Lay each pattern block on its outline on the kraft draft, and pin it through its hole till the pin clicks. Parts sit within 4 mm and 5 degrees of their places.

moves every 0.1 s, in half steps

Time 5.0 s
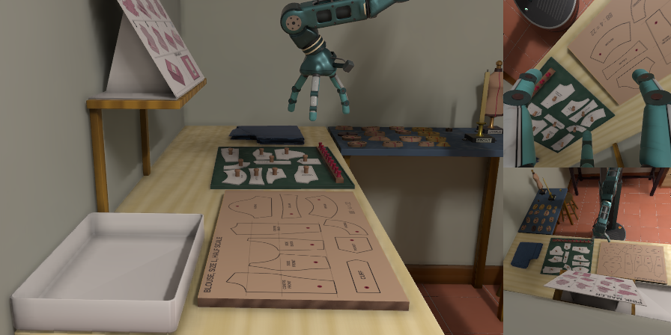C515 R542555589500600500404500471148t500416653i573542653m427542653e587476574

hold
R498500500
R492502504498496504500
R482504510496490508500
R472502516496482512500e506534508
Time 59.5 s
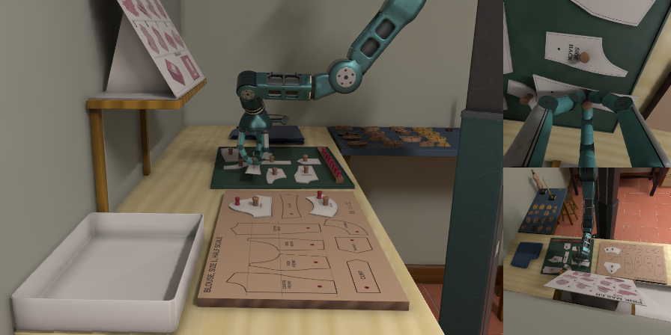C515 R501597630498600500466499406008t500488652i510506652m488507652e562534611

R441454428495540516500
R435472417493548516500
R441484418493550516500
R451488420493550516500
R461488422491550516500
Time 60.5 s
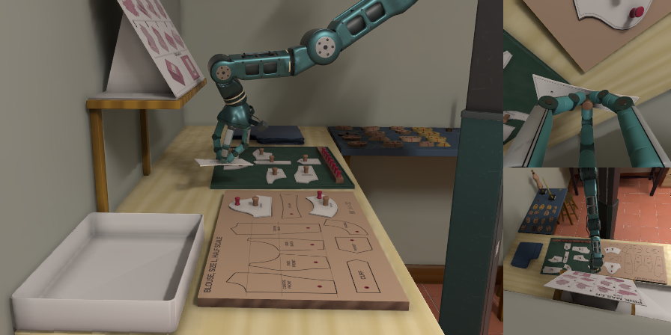C515 R481587591475597503408477467008t500489651i510506652m488507652e543514596

R508498444492558504500
R514500450490558502500
R518502455490556502500
R524504461492556500500
R525504465492558498500
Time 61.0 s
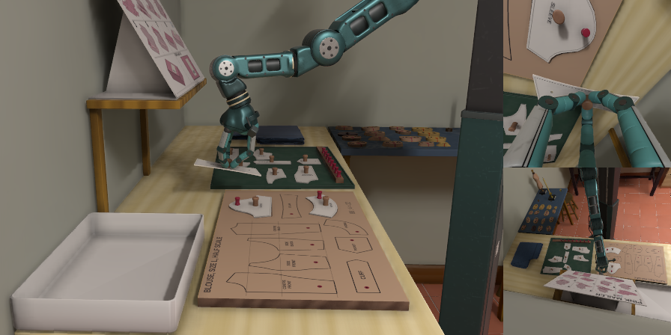C515 R485587579476597509405475517008t500489651i510506652m488507652e545515592

R527506469490558496500
R529506473490556496500
R531506477492556494500
R535508479492558494500
R537508481492558494500
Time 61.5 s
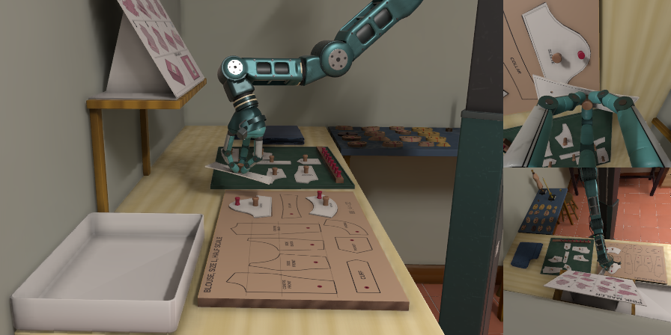C515 R493589572486598512425482564008t500489651i510506652m488507652e551523593

R539508483492556494500t500507497m512493493
R539506483492556496500
R541506484492558496500
R545506482492558496500
R547506482492558498500
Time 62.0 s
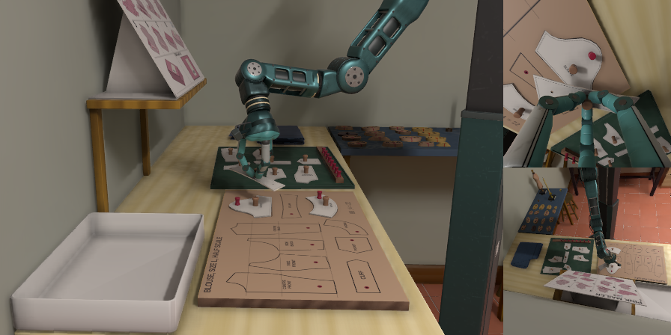C515 R503591567496599510465489593008t500489652i510506652m488507652e563533596

R551506482492558500500
R553508482492556500500
R553510480492556500500
R551512480492554500500
R545516482492546500500
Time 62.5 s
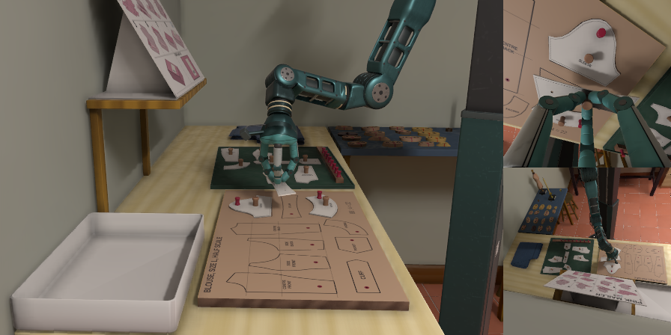C515 R517593562500600504514496599008t500489652i510506652m488507652e581544598

R537518485494536502500
R526520489496526502500
R516520493498516500500
R508514496498508500500
R502506500
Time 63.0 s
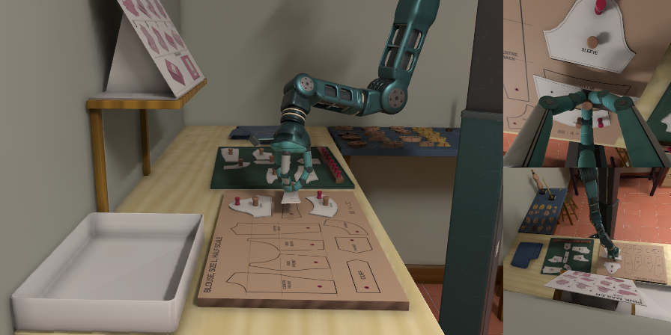C515 R523597559500600500535500594008t500489652i510506652m488507652e590547600

hold
hold
R498514500502496500500
R496530498502492500500
R496536498m513493492
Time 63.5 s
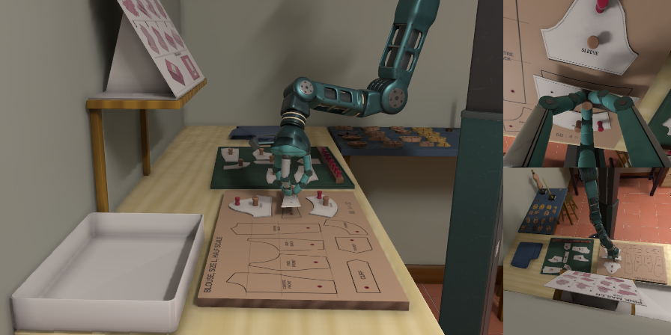C515 R523600559500600501533500594008t500489652i510506652m488507652e589547600

R498530500500496498500
R500522502
R500514500500498500500
R500506500
hold
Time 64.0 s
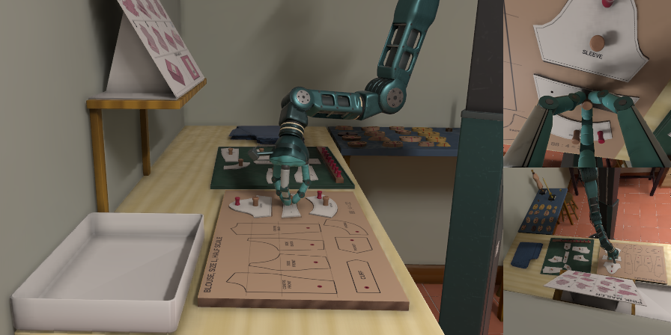C515 R522606559500600501531499595008t500489652i510506652m488507652e589546600

hold
Rt500504498i494497497m507496496
Rt500499500i499500500m501500500
Ri501500500m499500500
Rt500498500i501501500m499501500
Rt500498500i502501500m498501500
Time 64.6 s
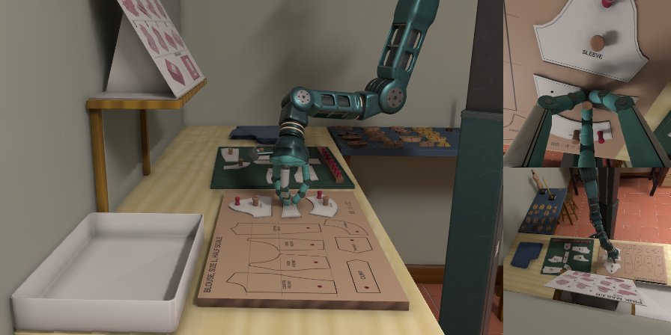C515 R522606559500600501531499595011t500487652i511506653m487508652e589546600

Rt500497500i502501500
Rt500494500i507504500m495503500
Rt500494500
Ri505503500m497502500
hold
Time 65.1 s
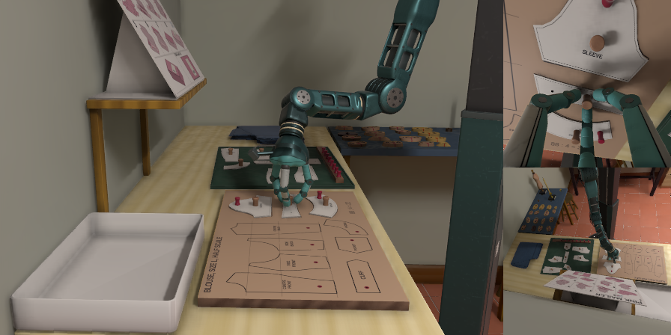C515 R522606559500600501531499595024t500480652i517510653m482510652e589546600

R500490500
R500472500
R502452512500502500500
R505436530500504500500t500499501
R510442564500508498500
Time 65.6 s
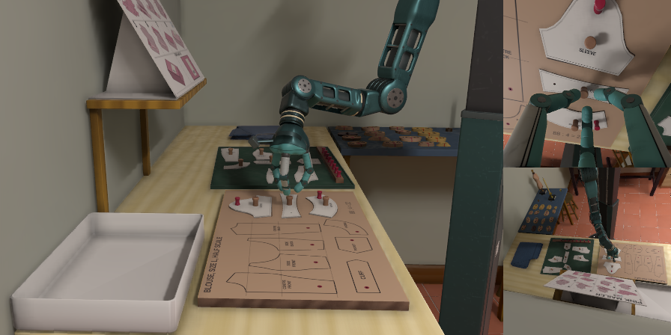C515 R523597562500600501532499595026t500479652i518511653m482511652e590547601

R514462603498514498500
R519484629498518496500
R525496639498520496500
R527500639500522498500
R531500637502522498500
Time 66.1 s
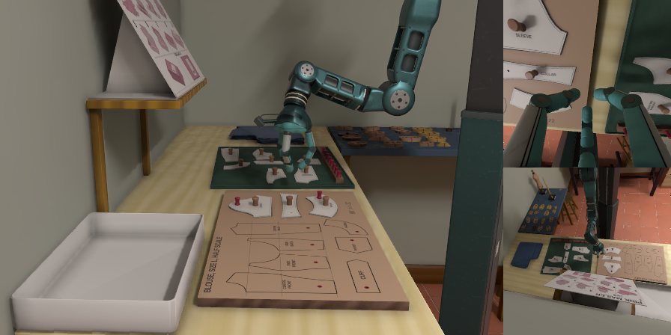C515 R528591592502600498546501589026t500478653i518511653m482511652e599549609

R533500635502522498500
R535502635502522498500
R537502636502522498500
R539502636502522498500
R541502636504522498500
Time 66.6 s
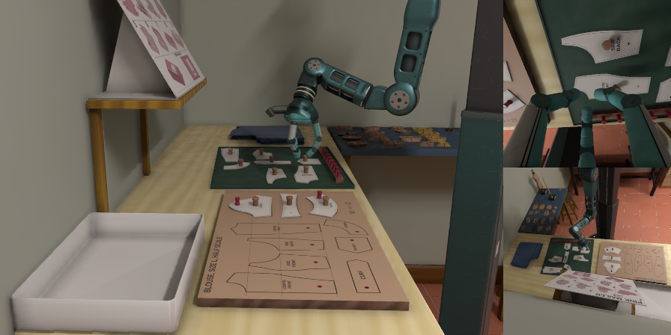C515 R537591627502600498562500578026t500478653i518511653m482511652e604550613

R541502636504522498500
R541500634502522500500
R543500634502522500500
R545500634502524500500
R549502634502524500500
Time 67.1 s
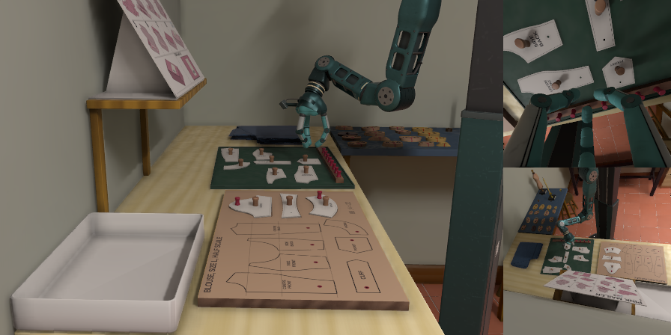C515 R548591660501600498577500564026t500478653i518511653m482511652e601548623

R553506630504522500500
R555512624504522500500
R550520610504520500500
R543528590502516500500
R530532561502512500500
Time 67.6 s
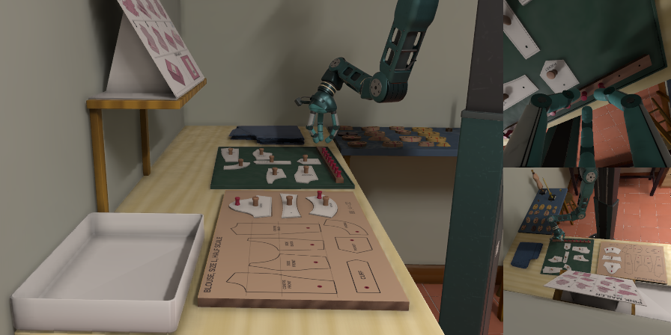C515 R561595690500600499587500549026t500478653i518511653m482511652e601544638

R517532535
R507524514
R502512504502502500500
hold
hold
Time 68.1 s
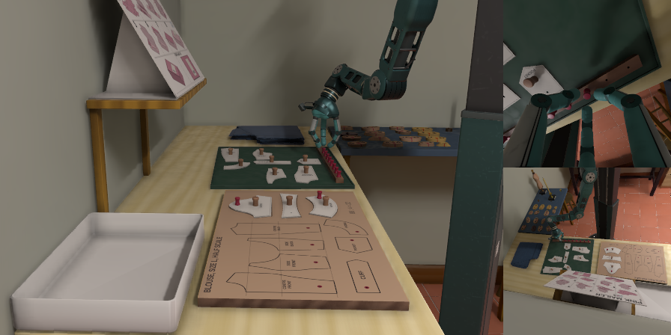C515 R563600694500600500589500546026t500478653i518511653m482511652e601543641

hold
R500512500t500506500i495497500m504498500
R500524500
R500524500t500506500m504498500
R500516500t500506500i495497500m504497500
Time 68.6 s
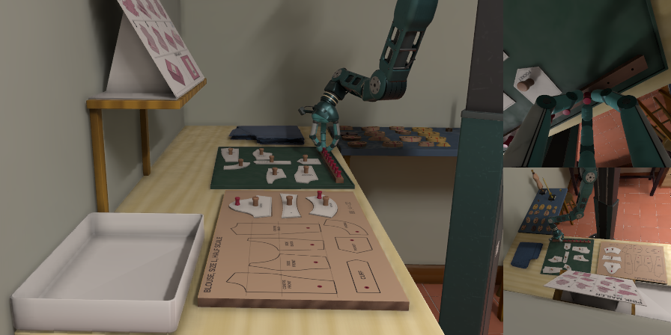C515 R563604694500600500589500546016t500485653i514508653m485509652e601543641

R500508500t500506500i495497500m504498500
R500504500i495497500m504497500
Rt500502499i499499499
Rt500504497i495497496m505497497
R500498500t500508496i491495494m509495495
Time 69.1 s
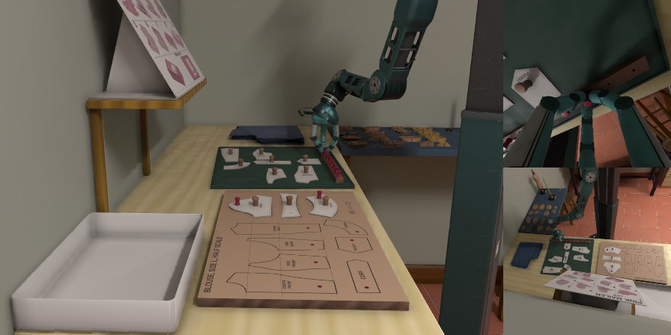C515 R563605695500600500589500546007t500489652i510506652m489506652e601543641

R500494500t500509495i488493493m511494493
R500478500t500509496
R498460496
R491444480500498500500
R480438457500494498500t500507496i491495495m509495495
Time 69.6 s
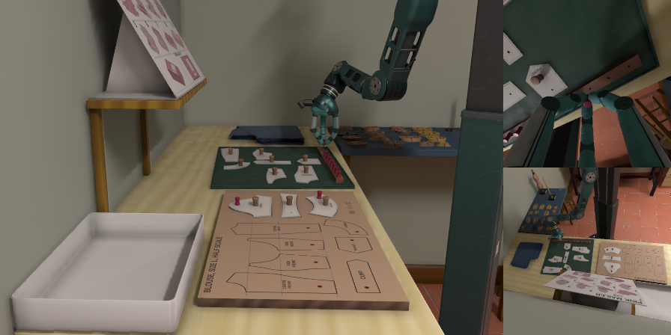C515 R562596692500600500588500547006t500490652i510506652m489506652e601544639

R465452423498490498500t500506497i492495496m507496496
R450474394498488498500t500507496i491494495m509495495
R445492376498486498500t500508496i489494494m510494494
R447498372498486496500
R451500372498486498500m511494494
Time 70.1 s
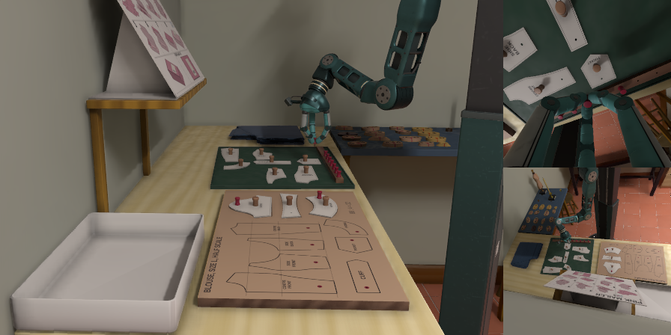C515 R550591664503600500582497557006t500490652i510506652m489506652e601548625

R453500372498486498500
R457500370498486500500
R459500368498486500500
R461502366498486500500
R461500366498486500500
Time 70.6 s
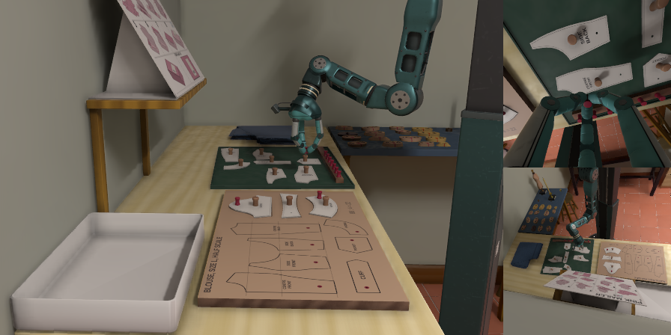C515 R539591630505600500574496567006t500490652i510506652m489506652e606550613

R463500368498486502500
R465500369496486502500
R467502367496486502500
R465502367498486502500
R467502365498486502500
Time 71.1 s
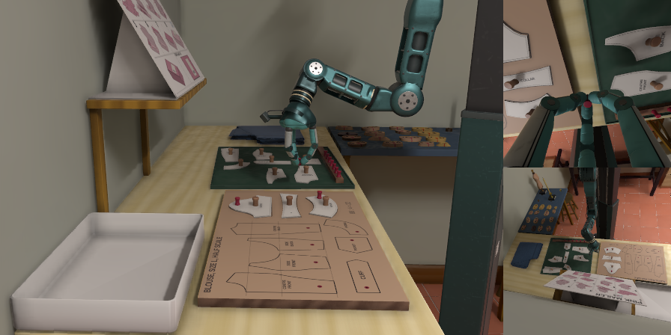C515 R532591600504600500566497575006t500490652i510506652m489506652e605550610

R469500365498488502500
R473500363498488504500
R475500365498488504500
R477504367498490504500
R479508371498490504500
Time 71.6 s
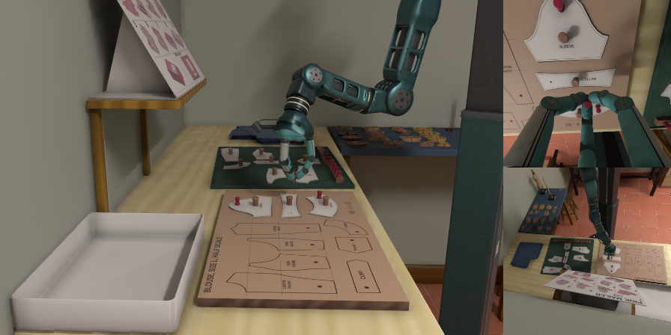C515 R525591562502600500558499582006t500490652i510506652m489506652e594548602

R484512389500492504500
R489516412500494504500
R492518442500496502500
R495518466
R497512486t500507497i491494495m509495495
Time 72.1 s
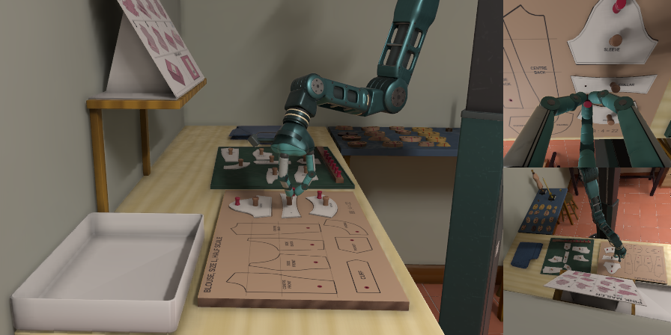C515 R523596544501600501554499584006t500490652i510506652m489506652e588545594

Rt500505497i493495496m507496496
Ri493495496
Ri493495496
R500502502
R500516500
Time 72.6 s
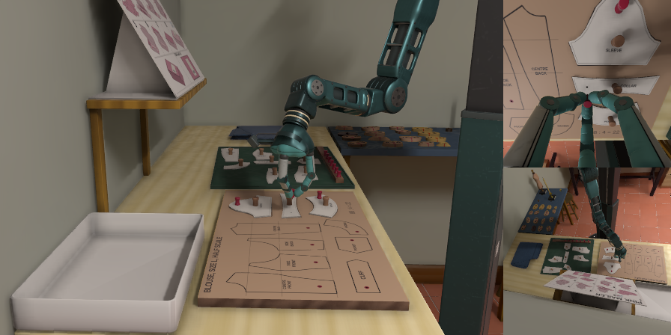C515 R523596544500600500554500584006t500490652i510506652m489506652e588545594

R500530500
R500534500
R500526500
R500518500
R500514500
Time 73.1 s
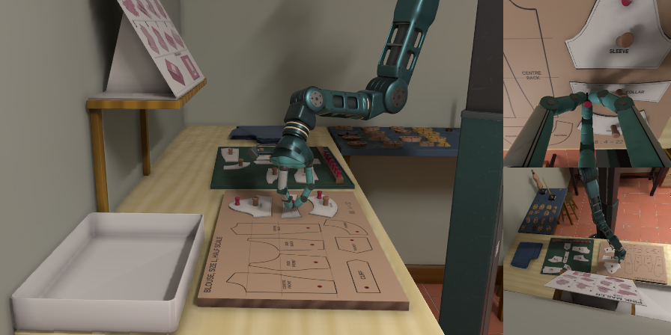C515 R523603544500600500554500584006t500490652i510506652m489506652e588545594

R502512500
R502512500
Ri493495496m508495496
R502506502500498500500t500507497i492494495m509495495
Rt500508497i490493495m510494494
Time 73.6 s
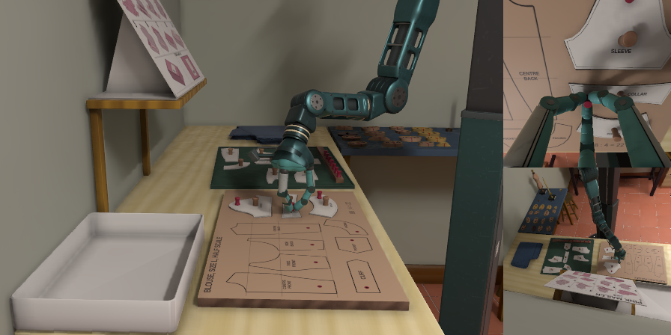C515 R523604544500600500553500585006t500490652i510506652m489506651e588545594

Rt500508496i490493494m511494493
R502504500t500510495i487491492m514492492
R504510502t500515492i482488487m519489487
R506518504i481488487
R506524504t500515491i481488486m520489486
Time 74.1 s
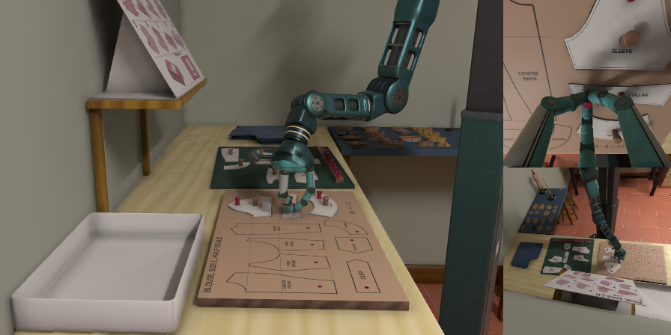C515 R523605544499600500553501585005t500491652i509505651m490506651e588545594

R508530506i481488486
R510534506t500516491i480487486m520488486
R510534508t500518489i476486483m523487484
R510536508t500520488i475485481m525486482
Ri474485481
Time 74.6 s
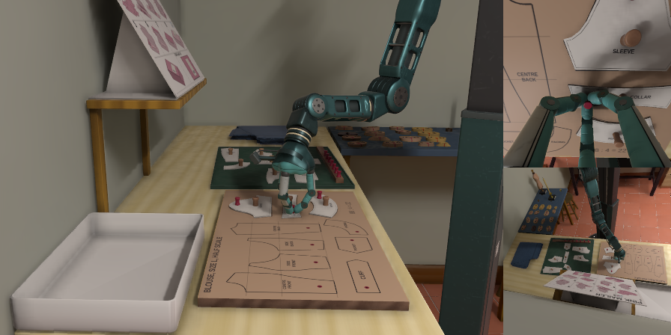C515 R523606544498600498553503584004t500492651i509505651m490506650e589545594

R508526506m525485481
R506516504
R502506502
R500498502
R500496502
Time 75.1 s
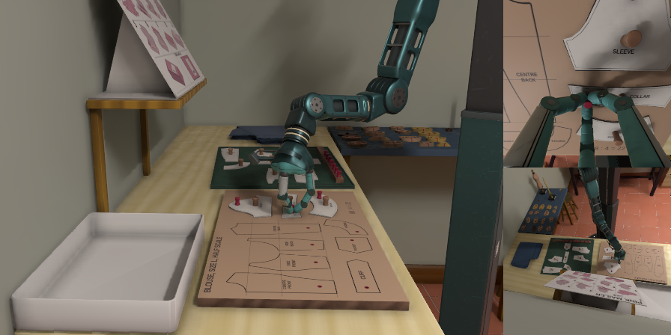C515 R523606544500600500553500585004t500491651i509505651m490506651e588546594

Ri475485481m524486482
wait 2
R500498500t500510495i487492492m513493493
R500500500t500500499i499500500m501500500
Rt500499500i501500500m499500500
Rt500499500i501501500m499501500
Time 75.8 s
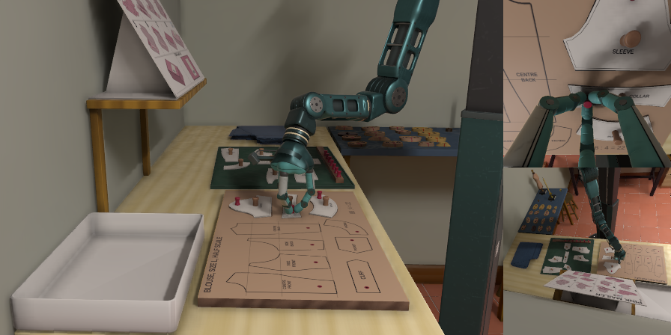C515 R523606544500600500553500585008t500489652i510506652m488507652e588545594

Rt500499499i501501499m499501499
Rt500498499i502501499m498501499
Rt500489500i508505500m491505500
R500496500t500486501i511506501m488507501
R500480500t500489501m491505501
R500460504500502500500m496502501
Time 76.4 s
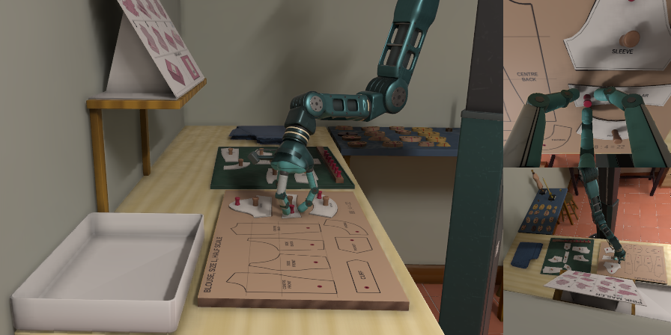C515 R523605544500600500553500585029t500477652i519511652m480512651e588545594

R493442518500506500500
R483436535500510500500
R469450567500516498500
R458472592500524498500
R454490608500528498500
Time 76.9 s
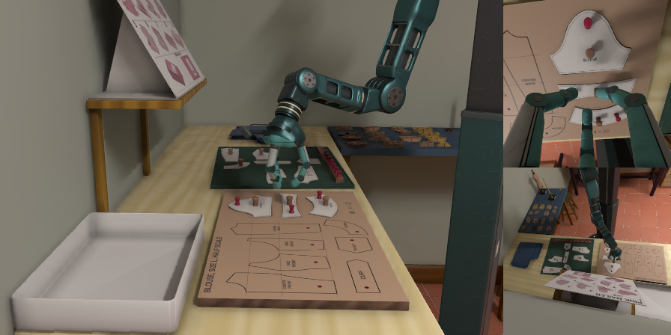C515 R518592554500600500561500579035t500475652i522513652m478513652e587546598

R456496610500528498500
R460500611502528498500
R464500613502530500500
R466500613502530500500
R468500613502530500500
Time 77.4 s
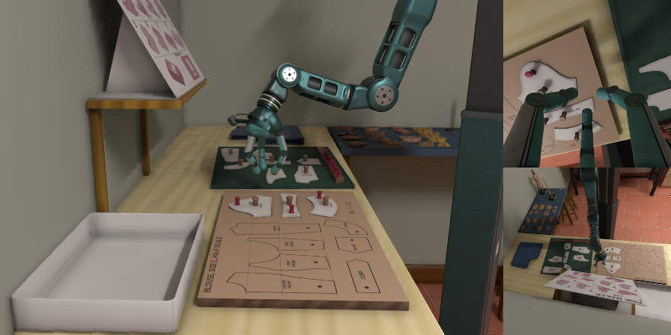C515 R508592582501600499579499561035t500475652i522513652m478513652e585546605

R466500613502528500500
R466500615502528500500
R468500615502528500500
R470500615502530500500
R470500613502528500500
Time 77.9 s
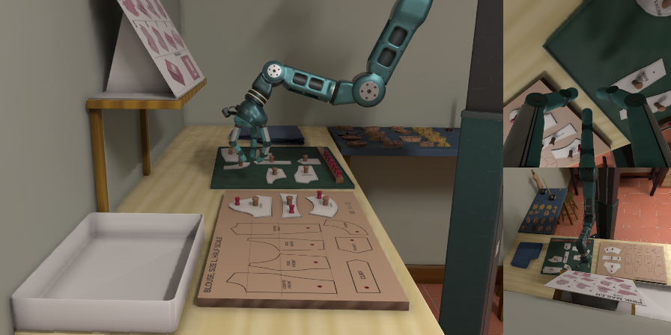C515 R498592615502600499593499536035t500475652i522513652m478513652e579543613

R470498615502528500500
R474500615500528502500
R478502615500530502500
R484510615502530502500
R486516614504530502500
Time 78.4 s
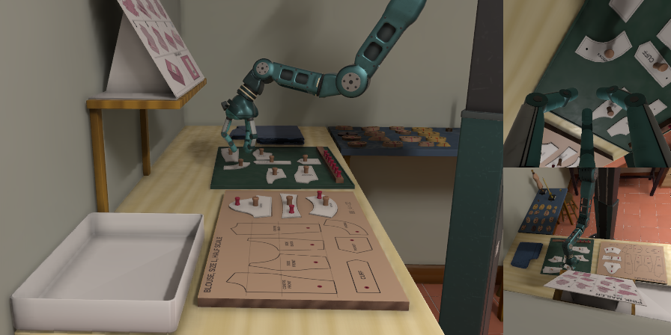C515 R492592644501600499599499511035t500475652i522513652m478513652e571538624

R492526596502526502500
R495532572502520502500
R498532542
R499526522502506500500
R500516506
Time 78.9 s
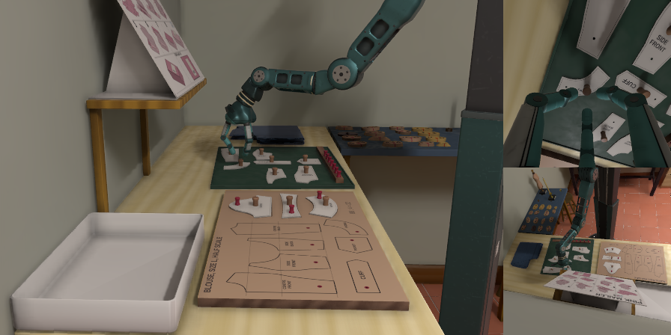C515 R491600661500600500600500496035t500475652i522513652m478513652e567534631

hold
hold
hold
R500514500t500502500i498499500m502499500
R500526500t500504500i496498500m504498500
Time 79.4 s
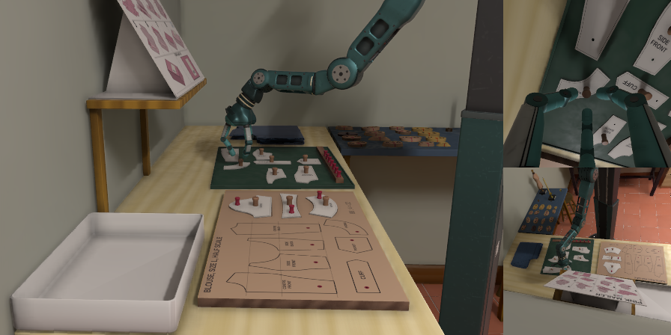C515 R491601661500600500600500495034t500475652i522513652m478513652e567534631

R500530498
R498526498t500504500i496498500m504498500
R500520498t500504500i496498500m504498500
R500512500i496498500m504498500
Rt500504500i496498500m504498500
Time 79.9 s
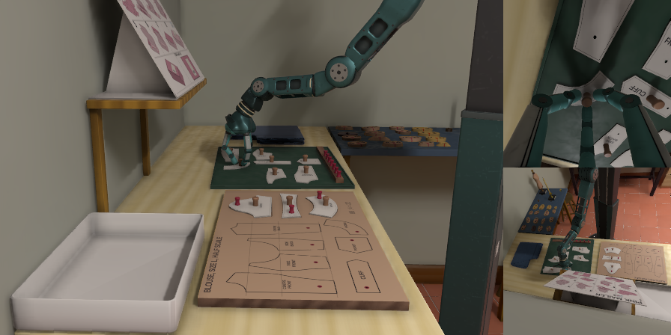C515 R491607661500600500600500495022t500481652i516509652m483510652e566533632

Rt500504500i496498500m504498500
Ri496498500m504498500
Rt500504500i496498500m504498500
Rt500504500i496497500m504498500
R500498500t500500499i498499499m501499499
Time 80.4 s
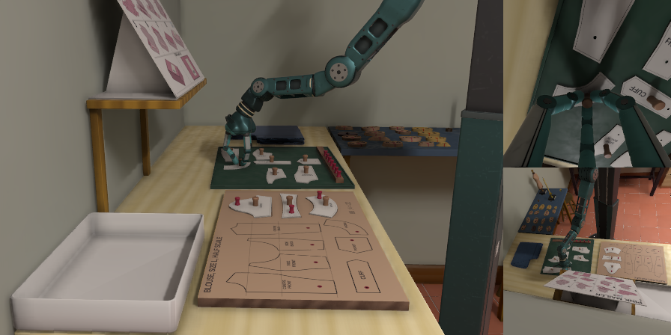C515 R491607661500600500600500495012t500486652i512507653m488507653e566533632

R500486500t500503498i494497496m506497496
R500468498t500506496i490494493m510494493
R502448490500496500500t500508496i488493493m512493493
R507436474500490500500i489494494
R514442439500480498500
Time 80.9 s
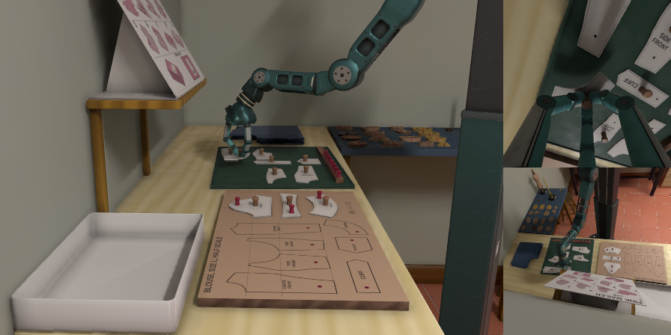C515 R491598659500600500600500499009t500487651i510506651m489506651e568535630

R522458401498468498500
R531478377498462496500
R537492371498460496500
R543500372498460498500
R545502374498460498500
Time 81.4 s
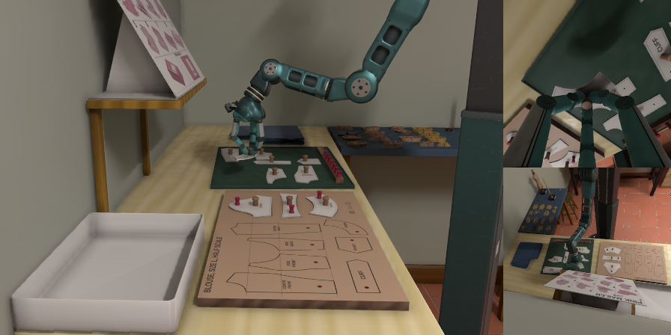C515 R498592633502600500596498526009t500487651i510506651m489506651e578543618

R549500376500460498500
R553500376500462498500
R555500378498462500500
R557502378498462500500
R557502380498462498500
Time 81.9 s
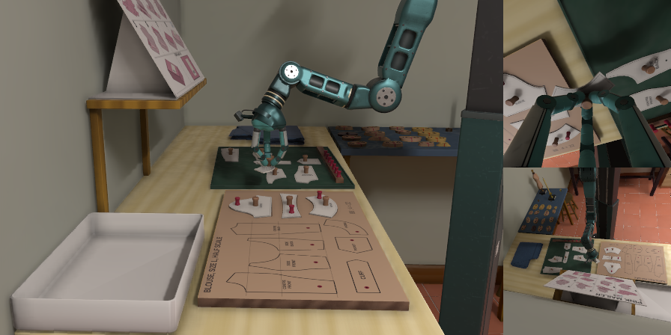C515 R513592598502600501580498560009t500487651i510506651m489506651e590547609

R559500380498462498500
R557500380498460500500
R559500380498460500500
R561500382496460500500
R563500382496460500500
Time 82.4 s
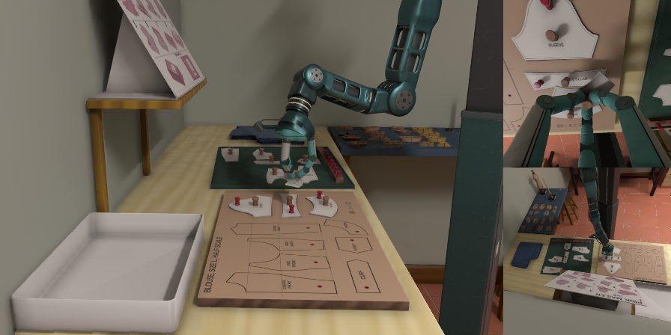C515 R528592567501600501554498584009t500487651i510506651m489506651e597549604

R565502382498460500500
R564502384498460500500
R564504388498462500500
R564508394496464500500
R558512408496470500500
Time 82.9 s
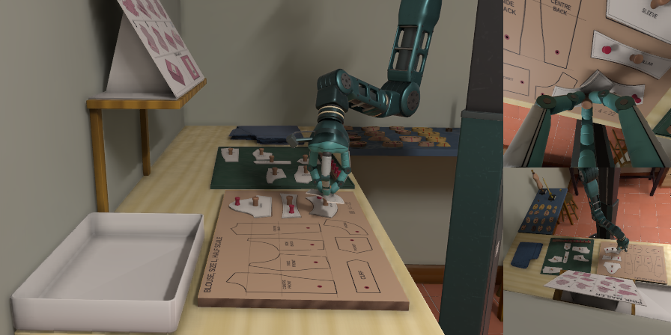C515 R545593538500600501522499598009t500487651i510506651m489506651e598548597

R547516430498476500500m510493495
R530520453498484500500
R517520473498492500500
R506512488
hold
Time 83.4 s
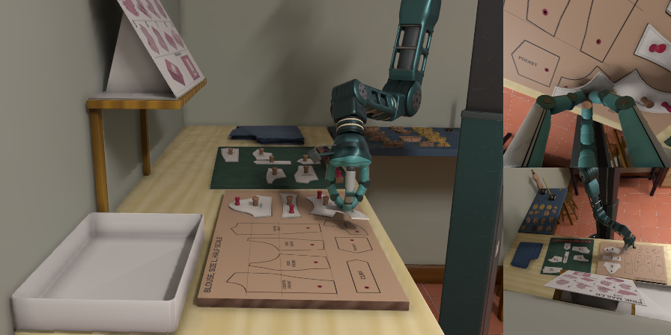C515 R552597526500600500509500600009t500487651i510506651m489506652e598547593

R500500500i490494494m510493494
R500500500500498500500
hold
R500500500500500500500
Rm510493494
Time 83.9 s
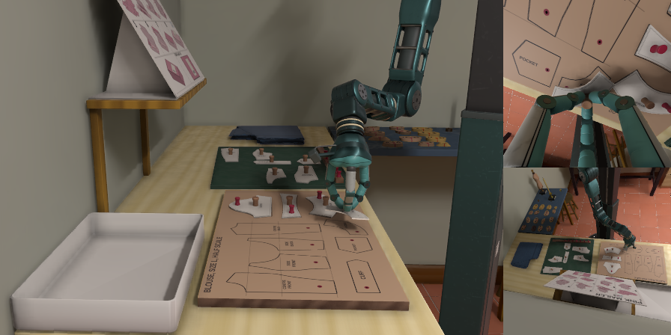C515 R552598526500600500509500600009t500487651i510506651m489506652e597547593

Rm510493494
R500502500m510493494
R500516502500502500500m510493494
R500530502502504500500m510493494
R500534502502504500500m510493494
R500528500500504500500m510493494
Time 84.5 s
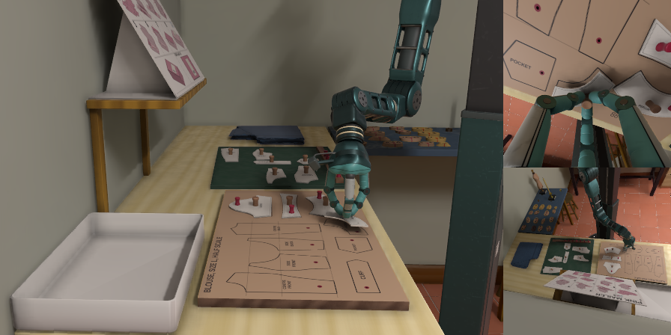C515 R552602527500600501511499599009t500487651i510506651m489506652e598547593

R500520500m510493494
R500514500m510492494
Rm510492494
R500502500m510492494
Ri491493495m510492494
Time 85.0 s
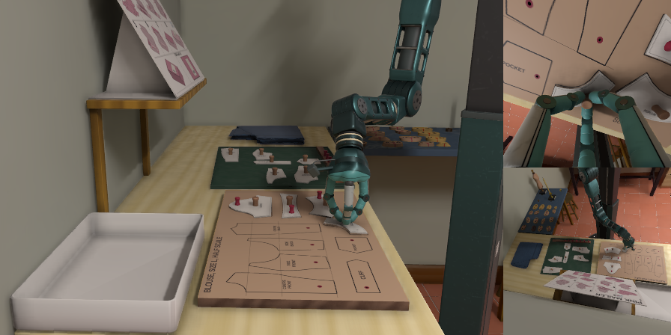C515 R552605527500600501512499599009t500487651i510506651m489506652e598547593

Ri491493495m510492494
Rt500505498i493495496m507494496
Rt500502500i497498499m503498499
Rt500499500i501500500m499500500
Rt500499500i501501500m499501500
